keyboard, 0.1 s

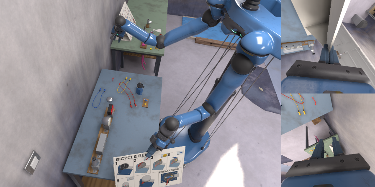R -120 867 1258, -15 91 39, -93 -26 24, 29. L 121 1024 404, -51 71 -49, 13 -50 -86, 7. Base. Camera 1281, 6 77 64, 100 -7 0

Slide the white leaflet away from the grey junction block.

L> x7
